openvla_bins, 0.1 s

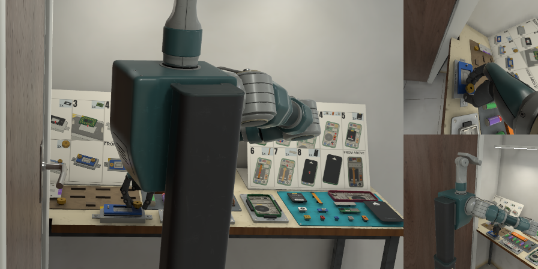R -179 192 1801, -11 95 29, -95 -19 25, 28, tips 15 25 124, 24 68 126, 6 68 125, -10 40 62, -22 40 55. Base. Camera 768, 9 -95 -29

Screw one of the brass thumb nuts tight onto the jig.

129 128 129 129 109 122 73 128 128 128 128 128 128 128 128 128 128 128 129 128 128 128 128 128 128
